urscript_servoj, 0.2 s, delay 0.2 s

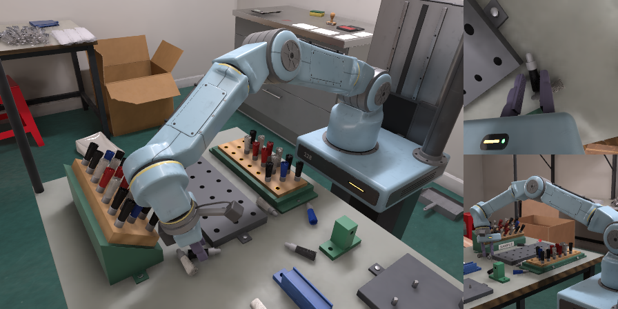R joints -2 65 19 55 -33 93 11, 671 148 822, -31 14 -94, 40 92 0, 25. Torso joints 466. Base. Camera 879 525 1307, -49 -69 -53, -82 56 3
servoj([-0.0434, 1.1271, 0.3305, 0.9666, -0.5735, 1.6218, 0.1900])
rq_move(167)
set_torso([0.466])
set_base([0.000, 0.000, 0.0000])

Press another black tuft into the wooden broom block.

servoj([-0.0423, 1.1359, 0.3299, 0.9766, -0.5660, 1.5975, 0.1986])
set_base([0.000, 0.000, -0.0005])
